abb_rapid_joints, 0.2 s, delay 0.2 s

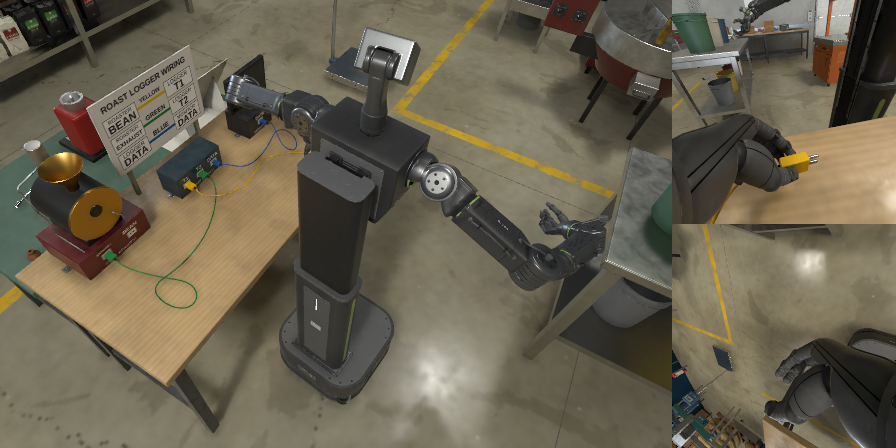R joints -38 72 28 82 136 -64 80, 423 -477 1059, 55 84 6, 16 -4 -99, 29, tips 12 18 105, 20 60 106, 5 60 105, -8 34 55, -18 33 50. L joints -5 81 -36 102 122 -68 -70, 223 335 913, -56 -11 -82, -23 97 3, 8, tips 12 -29 105, 21 -49 105, 6 -50 105, -8 -35 48, -18 -34 44. Torso joints 840. Base. Camera -737 -413 2096, 52 33 -79, 59 -81 5
T_ROB_R: MoveAbsJ [-38.1,71.6,27.6,82.0,136.4,-63.6,80.4], vmax, fine, tool0;
T_ROB_R: g_MoveTo 29.0;
T_ROB_R: Set_thumb [12.5,18.1,104.8];
T_ROB_R: Set_index [19.7,59.6,105.6];
T_ROB_R: Set_middle [5.4,59.9,105.1];
T_ROB_R: Set_ring [-8.0,34.0,55.3];
T_ROB_R: Set_little [-17.5,33.2,50.1];
T_ROB_L: MoveAbsJ [-5.2,81.3,-35.6,102.4,122.1,-68.4,-70.1], vmax, fine, tool0;
T_ROB_L: g_MoveTo 7.8;
T_ROB_L: Set_thumb [12.2,-29.5,104.6];
T_ROB_L: Set_index [20.8,-49.2,105.3];
T_ROB_L: Set_middle [6.0,-50.5,105.3];
T_ROB_L: Set_ring [-8.1,-34.7,47.9];
T_ROB_L: Set_little [-17.9,-33.7,43.9];
Set_torso [840.2];
Set_base [0.0,0.0,0.0];

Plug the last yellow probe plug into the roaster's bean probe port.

T_ROB_R: Set_thumb [12.6,18.2,104.8];
T_ROB_R: Set_middle [5.5,59.8,105.1];
T_ROB_R: Set_ring [-8.1,33.7,55.4];
T_ROB_R: Set_little [-17.8,33.2,49.9];
T_ROB_L: MoveAbsJ [-7.3,98.2,-36.4,117.2,120.8,-57.9,-75.7], vmax, fine, tool0;
T_ROB_L: g_MoveTo 0.0;
T_ROB_L: Set_thumb [15.2,-49.5,96.6];
T_ROB_L: Set_index [18.4,-38.6,101.4];
T_ROB_L: Set_middle [4.8,-41.5,101.0];
T_ROB_L: Set_ring [-8.6,-35.3,47.3];
T_ROB_L: Set_little [-17.9,-34.7,42.9];
Set_base [0.1,-0.1,0.0];
